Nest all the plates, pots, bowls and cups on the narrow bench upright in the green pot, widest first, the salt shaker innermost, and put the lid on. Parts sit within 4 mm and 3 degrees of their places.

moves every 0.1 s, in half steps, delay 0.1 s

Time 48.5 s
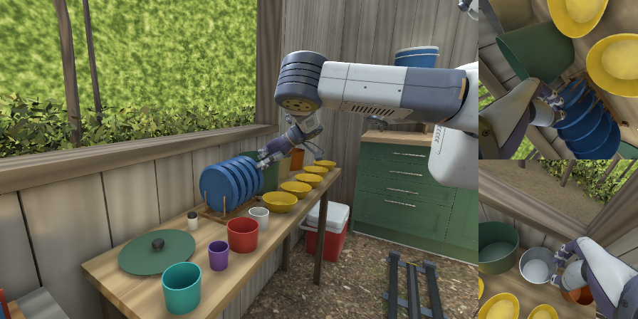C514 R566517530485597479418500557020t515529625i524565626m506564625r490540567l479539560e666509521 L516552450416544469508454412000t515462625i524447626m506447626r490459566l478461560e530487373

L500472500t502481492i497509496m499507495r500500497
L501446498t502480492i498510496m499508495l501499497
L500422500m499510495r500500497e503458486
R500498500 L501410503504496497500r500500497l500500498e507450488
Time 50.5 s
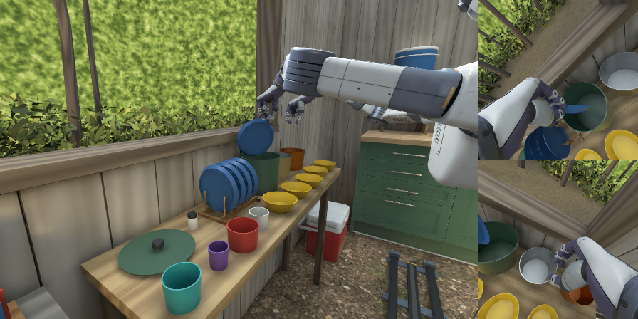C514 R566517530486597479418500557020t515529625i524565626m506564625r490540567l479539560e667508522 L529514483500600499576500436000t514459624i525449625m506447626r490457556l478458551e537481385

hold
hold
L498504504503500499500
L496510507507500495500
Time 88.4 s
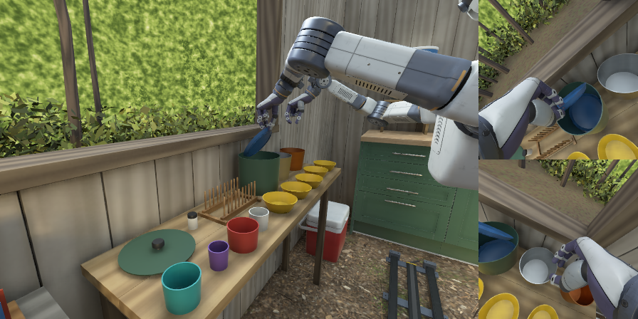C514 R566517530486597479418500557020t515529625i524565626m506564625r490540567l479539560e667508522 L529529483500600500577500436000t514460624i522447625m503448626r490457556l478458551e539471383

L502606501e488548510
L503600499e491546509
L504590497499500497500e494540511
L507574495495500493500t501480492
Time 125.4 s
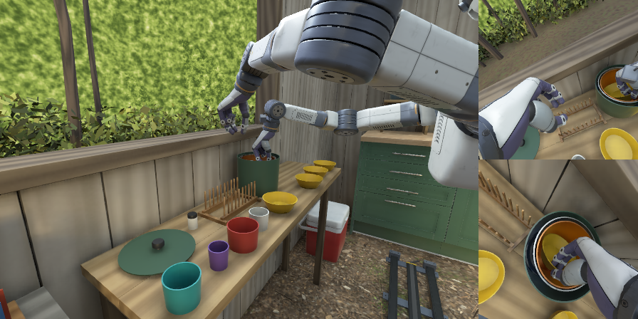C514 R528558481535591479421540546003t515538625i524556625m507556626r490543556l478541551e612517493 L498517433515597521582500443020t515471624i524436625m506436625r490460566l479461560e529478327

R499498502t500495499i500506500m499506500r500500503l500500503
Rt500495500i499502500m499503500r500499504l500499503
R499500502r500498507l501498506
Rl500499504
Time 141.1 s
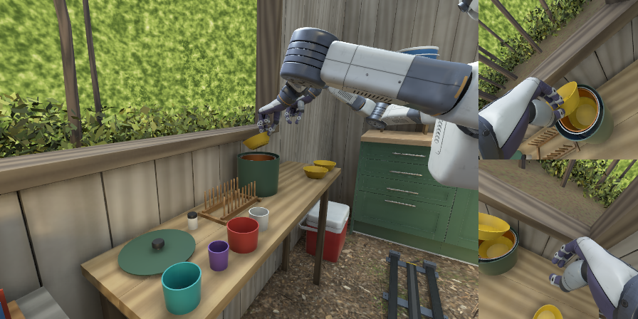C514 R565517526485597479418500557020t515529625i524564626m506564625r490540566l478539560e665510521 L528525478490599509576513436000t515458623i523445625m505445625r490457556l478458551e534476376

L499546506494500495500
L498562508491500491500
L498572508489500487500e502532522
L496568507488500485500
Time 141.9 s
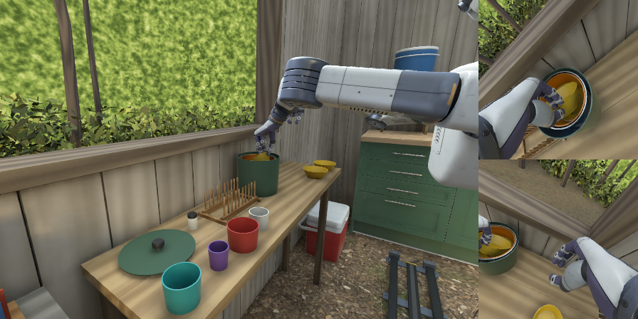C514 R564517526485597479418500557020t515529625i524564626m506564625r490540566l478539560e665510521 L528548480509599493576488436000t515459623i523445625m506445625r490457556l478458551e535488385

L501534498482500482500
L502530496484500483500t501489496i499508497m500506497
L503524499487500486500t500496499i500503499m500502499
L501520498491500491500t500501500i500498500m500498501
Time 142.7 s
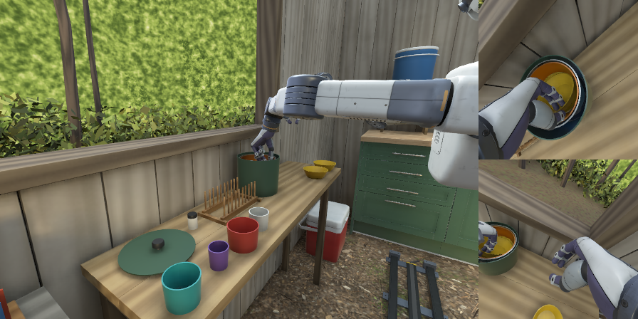C514 R565517526485597479418500557020t515529625i524564626m506564625r490540566l478539560e665510521 L528555479524595480573469439006t515463623i523441625m506442624r490457556l478458551e538494391

L499500502
hold
hold
hold
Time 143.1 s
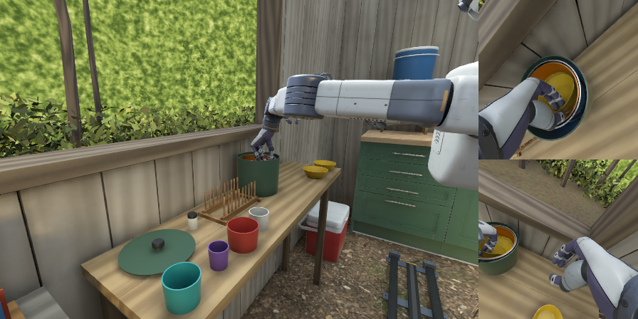C514 R565517526485597479418500557020t515529625i524564626m506564625r490540566l478539560e665510521 L528555480523595480573469439007t515463623i523440625m506441624r490457556l478458551e538494391

R503504499 L497494501502500501500
R513514498502500501500 L497484501504500505500
R537542495507500499500 L496468503510500512500e493472483
R560570493513500498500 L495454504514500516500t500507501i500494500m500493500r500501502l500501501e492462477
R575586490514500499500 L494438499518500518500t500520501i500482500m500481501r500503503l500502503
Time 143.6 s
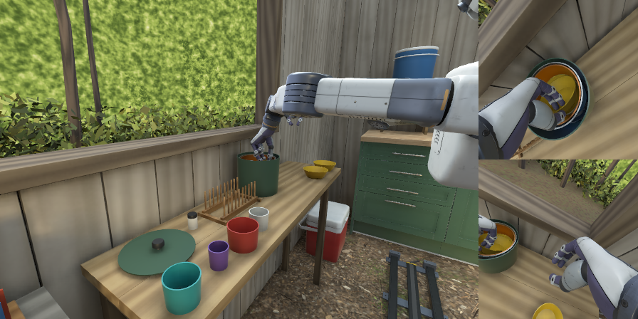C514 R569523525486597482418498557020t515529625i524564626m506564625r490540566l478539560e674513521 L527551480518597485574476437008t515463623i523440625m506441624r490457556l478458551e537490388

R576588488514500499500 L491434491517500516500t500532501i500472500m500475501r500503504l501502506
R575590487514500499500 L484446475514498512500t500537500i500465500m500471502r500501506l501501503
R572590488514502499500 L478464461511498506500t500526500i500477500m500474500r500500505l500500502
R574590489514502496500 L472474451509496500500t500514499r500501503l500500502
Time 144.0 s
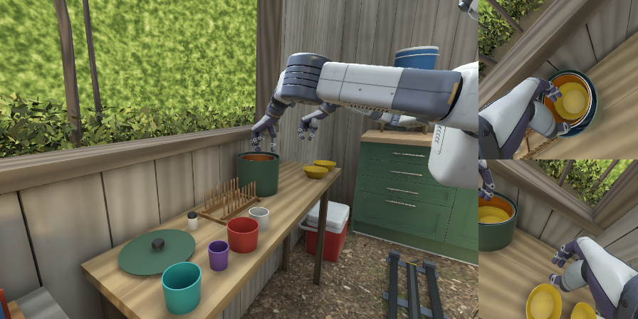C514 R585541524486599493418493557020t515529625i524564626m506564625r490540566l478539560e695515518 L525539478508600495576491436078t515500625i523405626m506410627r490460562l478460556e533484379

R574590489514500496500 L470478450506498497500i500496500r500500502
R575590490514500499500 L470478450506498497500t500502500r500500502e481488438
R575586490514500499500 L472478451506498497500l500500501
R564570491513500498500 L472476451506496497500
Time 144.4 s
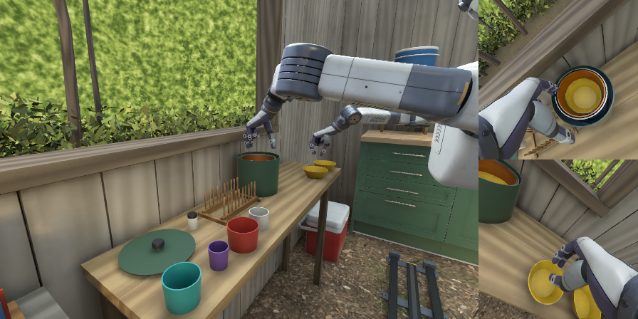C514 R600559522487599503419488557020t515529625i524564626m506564625r490540566l478539560e711509513 L519535468509600501577493437096t515509624i524397625m506398626r490460565l478460558e529482366

R547550493508500497500 L470476450506496497500r500500501l501500501
R524526497 L470476450508498497500
R509510500 L472476451508498497500
L471474453506498497500l500501501
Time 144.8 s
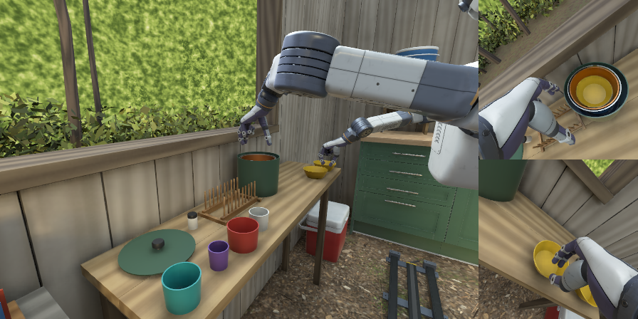C514 R608568521488599508419486556020t515529625i524564626m506564625r490540566l478539560e715506511 L513529456511599507579496439096t515509624i523398625m506398625r490460566l479460559e526482354

L471472453505498498500
L473474452505498498500e499492445
L472474451506496497500
L472474451506496497500
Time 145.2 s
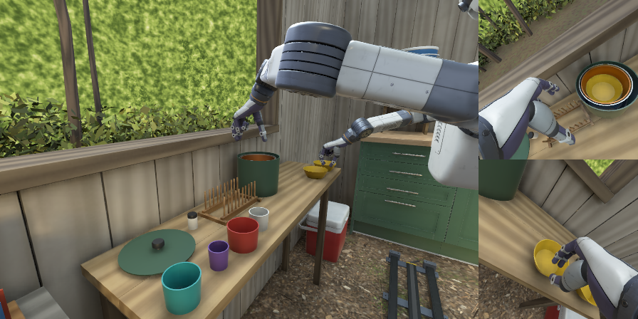C514 R608568521489599508419486556020t515529625i524564626m506564625r490540566l478539560e715506511 L508524448512599511580497440096t515509624i523398625m506398625r490460566l479461560e526481343

L471474453508498497500
L471474453508498497500
L472478451506498497500
L472484451505498498500
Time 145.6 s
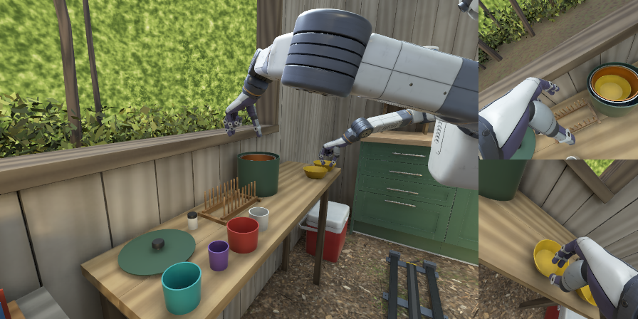C514 R608568521488599508419486556020t515529625i524564626m506564625r490540566l478539560e715506511 L502519438514598517581498441096t515509624i523398625m506398625r490460566l479461560e527483332

L474490455505498498500
L478496464505498498500
L485500476e505500478
L492500489
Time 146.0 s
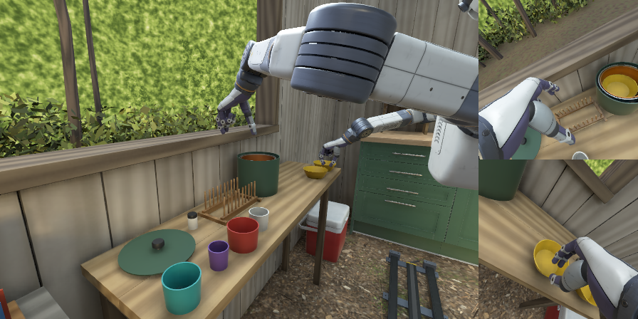C514 R608568521488599508419486556020t515529625i524564626m506564625r490540566l478539560e715506511 L497517430515597521582500442096t515509624i523398625m506398625r490460566l479461560e528484325

hold
hold
L500500500
hold
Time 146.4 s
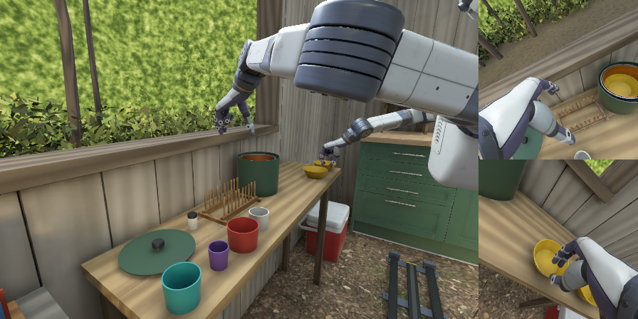C514 R608568521489599508419486556020t515529625i524564626m506564625r490540566l478539560e715506511 L497517429515597521582500442096t515509624i523398625m506398625r490460566l479461560e528484324

R500502500
R501508498
R501518498
R501528498
R501536498502502501500
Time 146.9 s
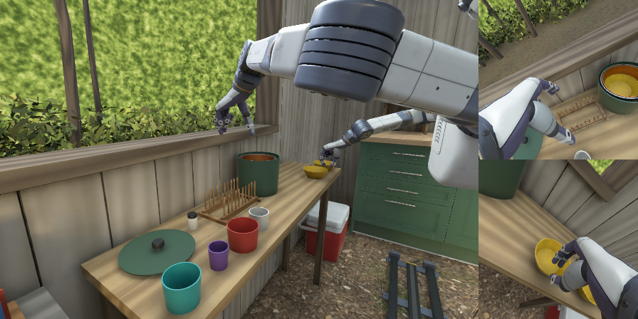C514 R608572521488599508419486556020t515529625i524564626m506564625r490540566l478539560e715507511 L497517429515597521582500442096t515509624i523398625m506398625r490460566l479461560e528484324

R503542499
R501536498t500506500i500493500m500496501
R500522500
R500510500t500506500i500493499m500495500
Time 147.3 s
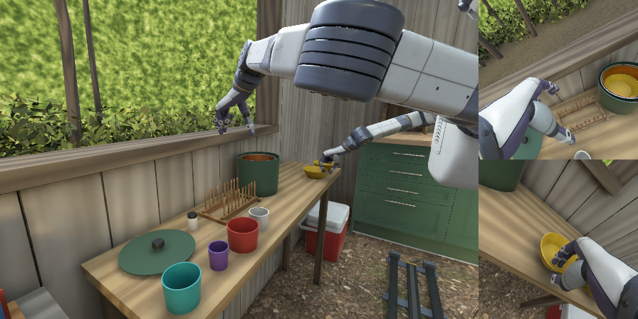C514 R609578521488599509419485557010t515534625i524558626m506560626r490540566l478539560e714510512 L497517429515597521582500442096t515509624i523398625m506398625r490460566l479461560e528484324

Rt500506500i500493500m500494500
Rt500505500i500494500m500494500
Rt500505500i500497500m500494500
Rt500502499i499497499m500499499
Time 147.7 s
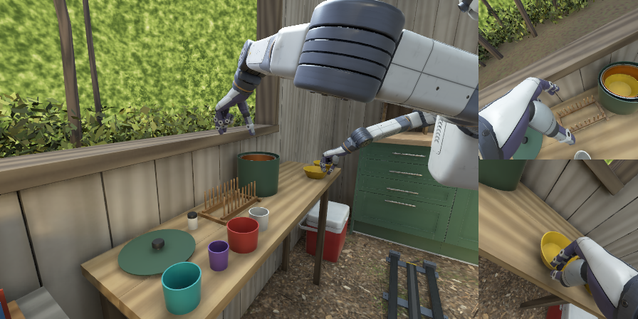C514 R609578521488599509419485557002t515537625i524554626m506555626r490540566l478539560e714510512 L497517429515597521582500442096t515509624i523398625m506398625r490460566l479461560e528484324

R500498500t501510496i499493497m500497497r500500499l501500499
R500490500t502517493i498490496m499493496r500500497l501500497
R498478499t503522491i497489495m499491495
R489454494i497490496m499491496r500500497l501500497
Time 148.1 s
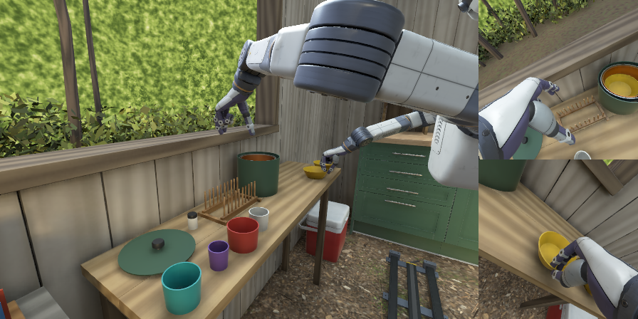C514 R608575521488599509419485557000t514539624i524552625m506554625r490540563l479539557e714509512 L497517429515597521582500442096t515509624i523398625m506398625r490460566l479461560e528484324

R475434487t503520492r500500497
R453424478500498500500l500500498e467514515
R437424469t503518493i497489496m499490495r500500497l500500498
R428424464500496500500
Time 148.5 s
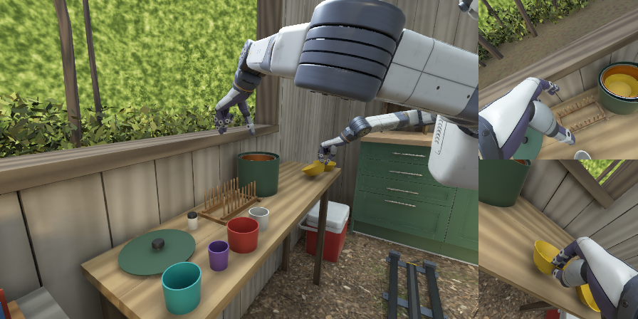C514 R599560516488599508419485556000t514540624i525552626m506555626r491540560l479539554e708512514 L497517429515597521582500442096t515509624i523398625m506398625r490460566l479461560e528484324

R427426464r500500497l500501498
R425424463
R425426463500498500500
R423428462i496489495m500489494r499501499l500501498e387514517
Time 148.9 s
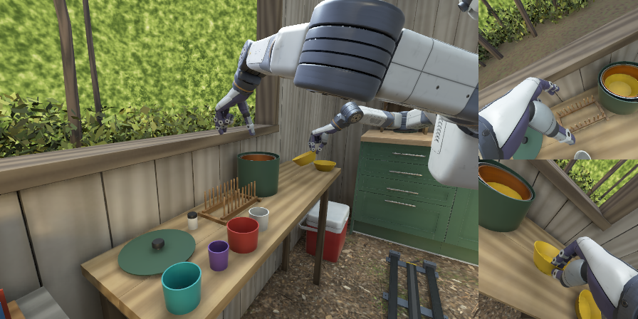C514 R585547509488599508418485555000t514540624i525552626m506555626r491540558l479540553e689520518 L497517429515597521582500442096t515509624i523398625m506398625r490460566l479461560e528484324

R420430463500496500500
R421430461
R421432461500498500500r500501499l500501499
R421438461500498500500
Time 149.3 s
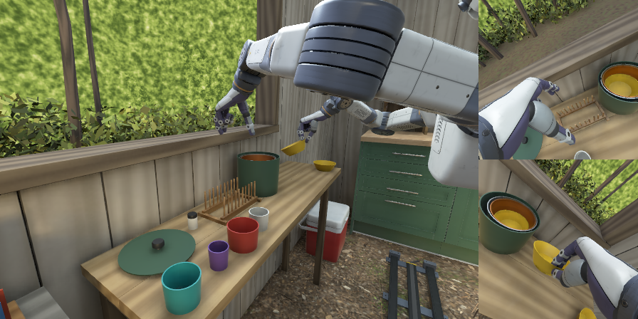C514 R567531500488599508417486553000t514540624i524552626m507555625r490541556l478542551e665519519 L497517429515597521582500442096t515509624i523398625m506398625r490460566l479461560e528484324

R419446460500496500500
R418456459t504518493r500502499
R414466457e404474477
R411482455502498501500
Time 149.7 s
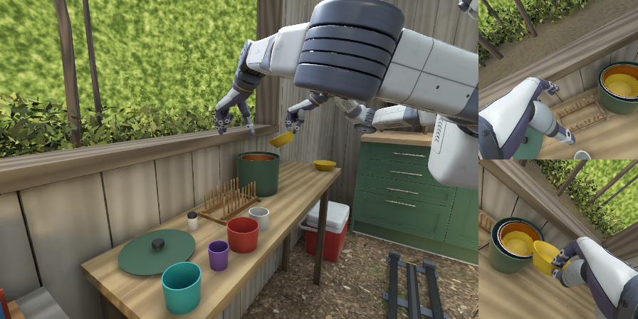C514 R550523491488599507416486552000t515540624i524552626m507555625r490543556l478542550e643515515 L497517429515597521582500442096t515509624i523398625m506398625r490460566l479461560e528484324

R410492457
R412504456499496502500
R418512459
R437512469
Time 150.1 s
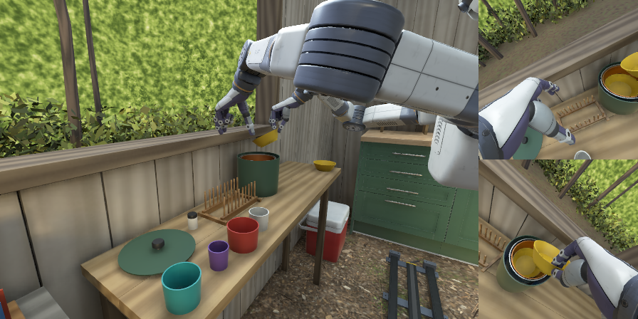C514 R533524482488599507415486550000t515540624i524552626m507555625r490543555l478542550e627513507 L497517429515597521582500442096t515509624i523398625m506398625r490460566l479461560e528484324

R460508481502500501500
R481504492
hold
hold
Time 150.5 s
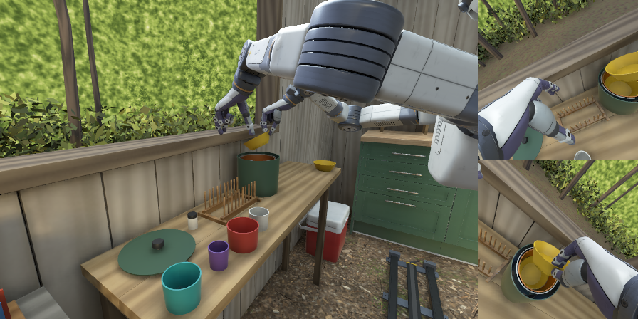C514 R529525480488599508415486550000t515540624i524552626m507555625r490543555l478542550e622513504 L497517429515597521582500442096t515509624i523398625m506398625r490460566l479461560e528484324

hold
hold
R500510500498500499500
R501524503497500496500t505517493m498488493
R500544509495500493500
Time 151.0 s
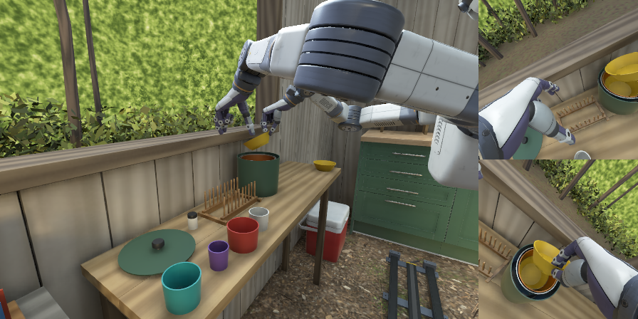C514 R529527480489599507414487550000t515540624i524552626m507555625r490543555l478542550e623514504 L497517429515597521582500442096t515509624i523398625m506398625r490460566l479461560e528484324

R498560512492500489500
R498570512491500486500
R497568510491500484500e500516496
R496558507490500481500
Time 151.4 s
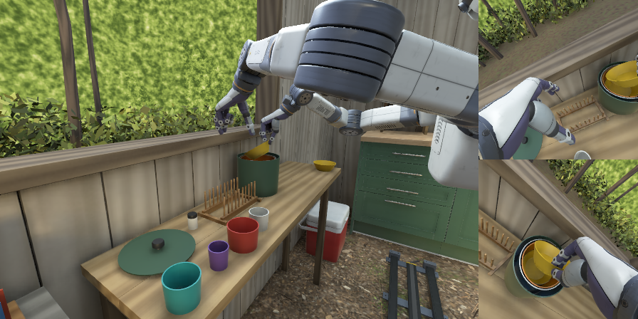C514 R529538482497600502414496551000t515540624i524552626m507555625r490543555l478542550e623519503 L497517429515597521582500442096t515509624i523398625m506398625r490460566l479461560e528484324

R495546504490500481500
R499538502489500483500
R502536501489500483500
R503532499489500483500
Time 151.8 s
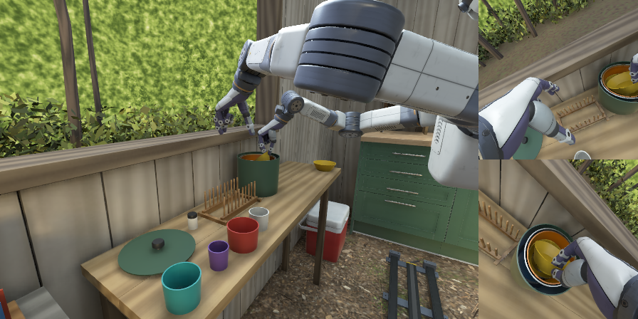C514 R529548483510599494414511550000t515540624i524552626m507554625r490543555l478542550e621520500 L497517429515597521582500442096t515509624i523398625m506398625r490460566l479461560e528484324

R504530497491500484500t503513495i498492497m498491495
R504524497491500486500t501505499i499497499m499497499
R501518498494500490500t500500499i500501500m501502501
R499508502t500498499i500504500m501504500
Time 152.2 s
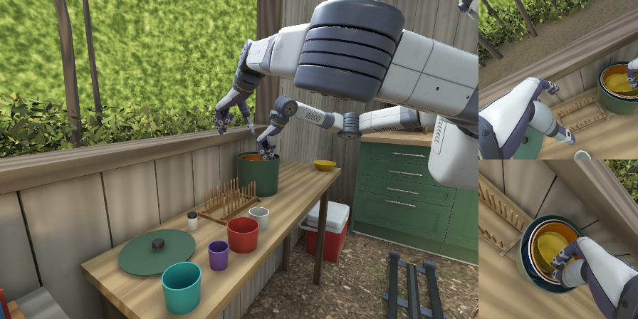C514 R530553482521597487416525549001t515537624i524552626m507554625r490543555l478542550e619521498 L497517429515597521582500442096t515509624i523398625m506398625r490460566l479461560e528484324

R496502503t500497499i500505500m501506500
Rt500496500i501509500m500506500r500498504l500498504
Ri500506500m499503501l501497504
R500498500r500498507l500499504
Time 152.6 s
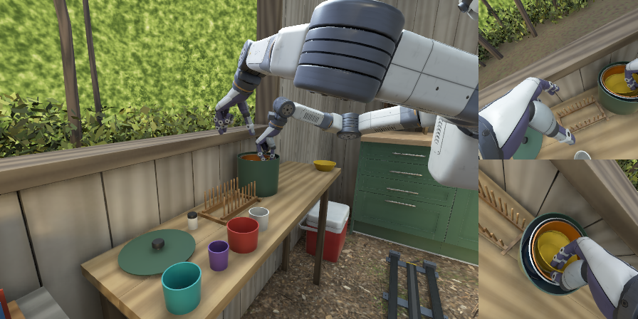C514 R530554482522597487417525549011t515534624i525560626m507561625r490542559l478540553e618521498 L497517429515597521582500442096t515509624i523398625m506398625r490460566l479461560e528484324

Rt500497501i499500500r500500504l500500502
Rr500500504l500500502
R500496500502500501500
R499490502503500504500r500500502l500500502
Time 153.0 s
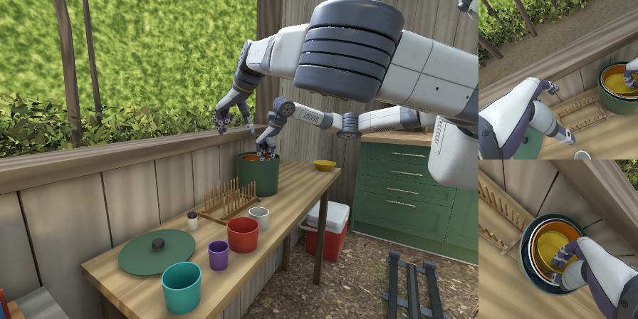C514 R530554482522597487416525549013t515532624i524560626m506561626r490541563l478540556e618521498 L497517429515597521582500442096t515509624i523398625m506398625r490460566l479461560e528484324

R496478503504500509500t501498501r500500502
R495462504509500514500l500500502
R503448508511500517500t500497500i500504500m500504500r500499501
R517442516512500520500t500499500l501500501
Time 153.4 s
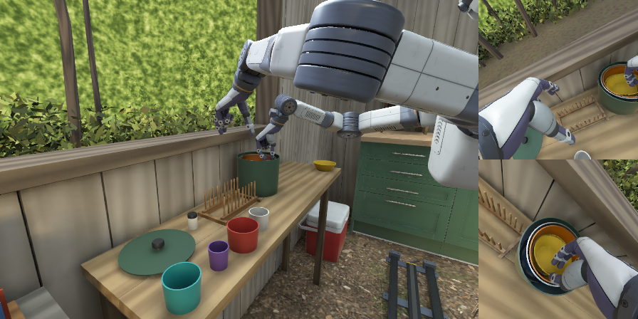C514 R529548483515599492415517550015t515530625i524560626m506561626r490541566l478540558e620519500 L497517429515597521582500442096t515509624i523398625m506398625r490460566l479461560e528484324

R543454530509502516500
R571478546506506510500l501500501e573500550
R590502556504506505500l500499501
R597516560504506505500
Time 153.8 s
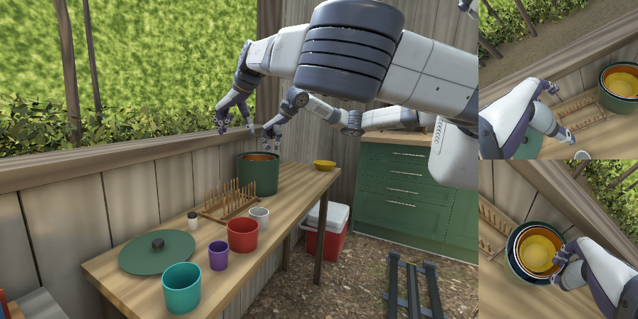C514 R541541492504600498415505553020t515529625i524564626m506565626r490540566l479539559e633519509 L497517429515597521582500442096t515509624i523398625m506398625r490460566l479461560e528484324

R597522560503506504500
R596526562503508504500
R596528562503508504500
R598528563503508504500
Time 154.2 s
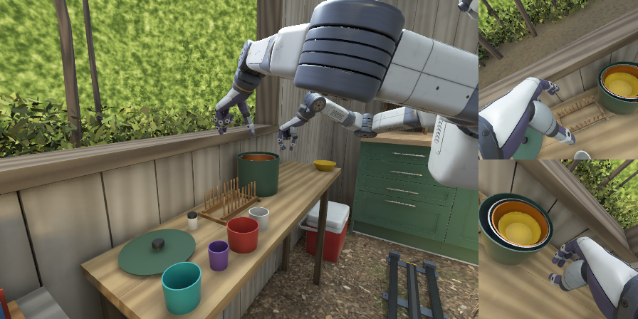C514 R561546505501600500418500557020t515529625i524564626m506565626r490540566l478539560e656523517 L497517429515597521582500442096t515509624i523398625m506398625r490460566l479461560e528484324

R597528560503506504500e625494516
R597528560504506505500
R596528562504506505500
R596528562503508504500
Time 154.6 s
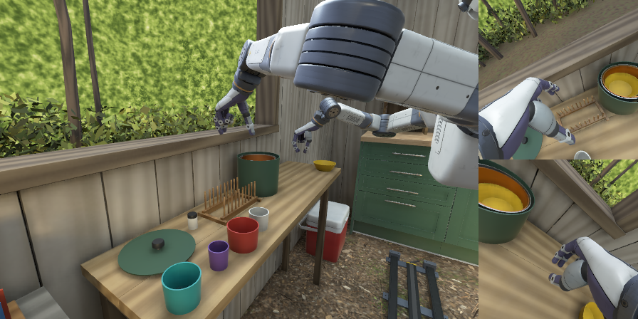C514 R580552518497600503421496561020t515529625i524564626m506565626r490540566l478539560e681521519 L497517429515597521582500442096t515509624i523398625m506398625r490460566l479461560e528484324

R598528563503508504500
R597526560504508505500
R595528559504506505500
R595528559503506504500
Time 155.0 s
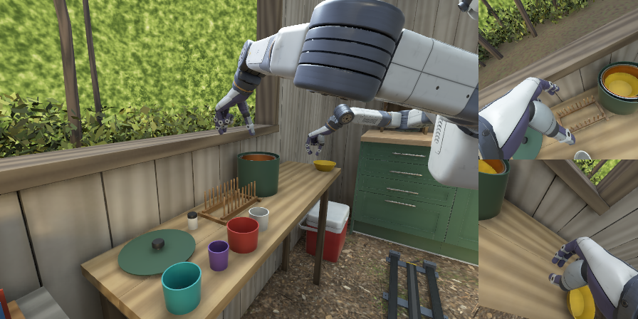C514 R600557531494600506424492565020t515529625i524564626m506565626r490540566l478539560e705513515 L497517429515597521582500442096t515509624i523398625m506398625r490460566l479461560e528484324

R596528562503506504500
R596528562504508505500
R594530561504508505500
R592532557503506504500
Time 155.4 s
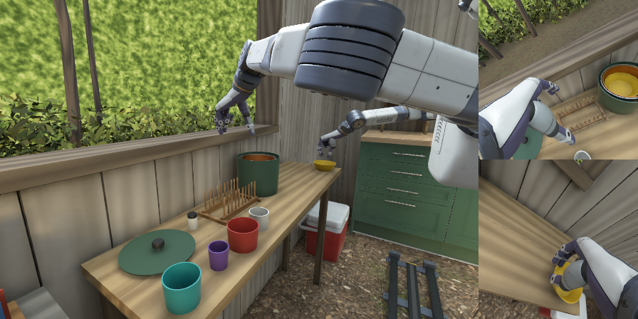C514 R617562542492599508427488568020t515529625i524564626m506565626r490540566l478539560e720498509 L497517429515597521582500442096t515509624i523398625m506398625r490460566l479461560e528484324

R575528546503506504500
R553520532
R529512518502502501500
R511506508
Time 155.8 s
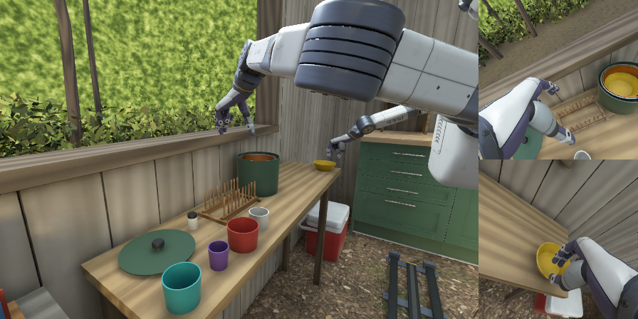C514 R631568552490599510430486570020t515529625i524564626m506565626r490540566l478539560e725491505 L497517429515597521582500442096t515509624i523398625m506398625r490460566l479461560e528484324

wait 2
R500500500
hold
R500506500
R500512500
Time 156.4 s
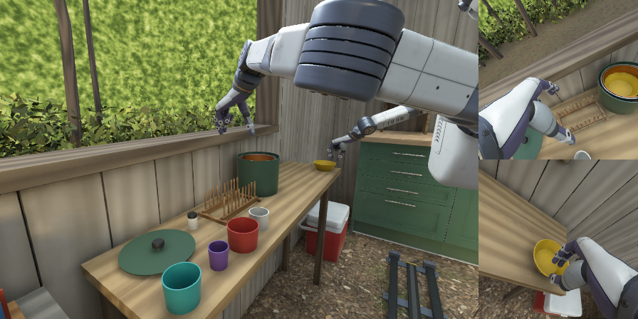C514 R631568552490599510430486570020t515529625i524564626m506565626r490540566l478539560e725491505 L497517429515597521582500442096t515509624i523398625m506398625r490460566l479461560e528484324

R500524500
R500532500
R501540498
R501540498t500508500i500494500m500494500
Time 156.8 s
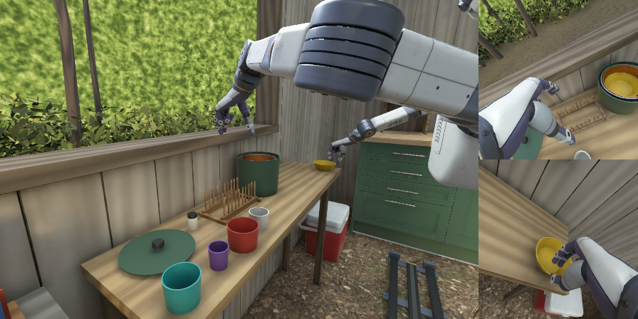C514 R631573552490599510430486570020t515529625i524564626m506565626r490540566l478539560e724493506 L497517429515597521582500442096t515509624i523398625m506398625r490460566l479461560e528484324

R501530498
R500516500t500508499i500494499m500494499
Rt500507499i500494499m500494499
Rt500506500i500495500m500495500
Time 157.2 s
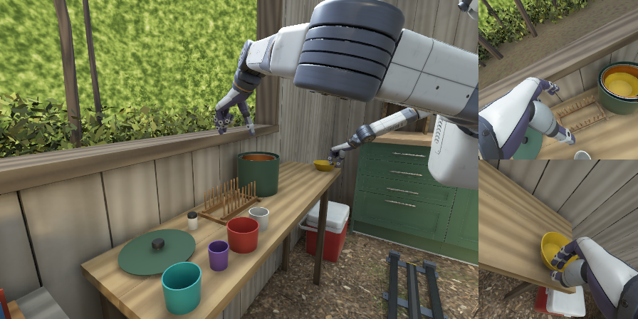C514 R631578552490599510430486570003t515539625i524557625m506557625r490540566l478539560e723495507 L497517429515597521582500442096t515509624i523398625m506398625r490460566l479461560e528484324

Rt500505500i500496500m500495500
Rt500504498i499499499m500499499
Rt501512495i499496498m499496497r500500498l500500498
R500496500t502519492i498493497m499493496r500500497l501500497
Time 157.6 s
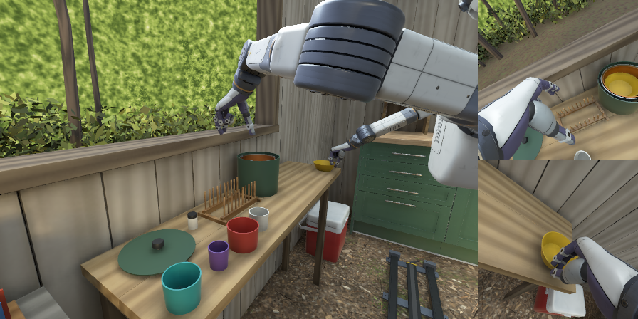C514 R631578552490599510430486570000t515541624i524555625m506555625r490540565l478539559e723495507 L497517429515597521582500442096t515509624i523398625m506398625r490460566l479461560e528484324

R500486500t502520492i498491497m499491496r500500497
R492468494r500500497l501501497
R477448483500498500500i498491496r500500497
R457438470500496500500r500500497l500501498
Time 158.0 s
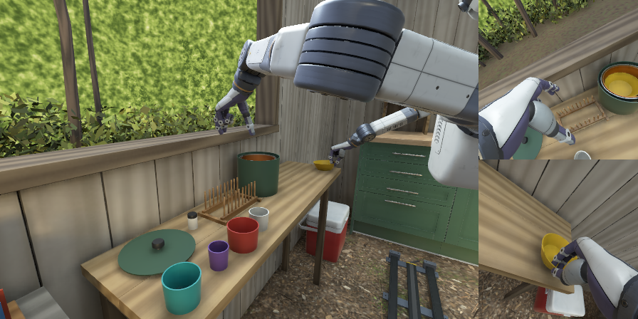C514 R629572550490599510430486570000t515543624i523555625m506554625r490540561l479540555e724494506 L497517429515597521582500442096t515509624i523398625m506398625r490460566l479461560e528484324

R436440458500496500500i498490496r500500497l500500498
R420444446500494500500
R414448444500494500500t502517493m500491495r500501497l500501498
R414448444500494500500
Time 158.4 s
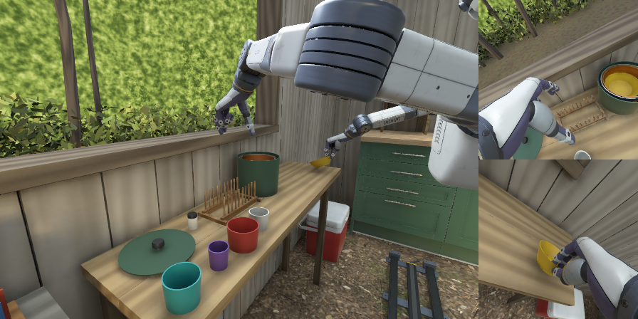C514 R615561540490599510427486567000t515543624i523556625m506555625r491540558l479540553e719500510 L497517429515597521582500442096t515509624i523398625m506398625r490460566l479461560e528484324

R416448445500494500500
R417448443500492500500r499501499l500501499e427552532
R415446442500492500500
R414444444500494500500
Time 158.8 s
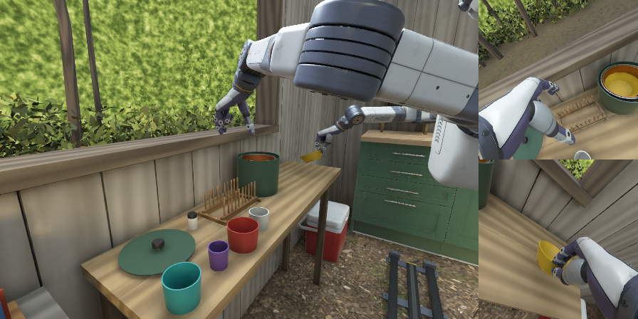C514 R600551530489599510425486564000t515543624i523555625m507555625r490541557l478541552e705511516 L497517429515597521582500442096t515509624i523398625m506398625r490460566l479461560e528484324

R416446445499494502500t502516493r500502499l500500499
R416446445499494502500
R417446443500494500500
R417446443500494500500e383508511
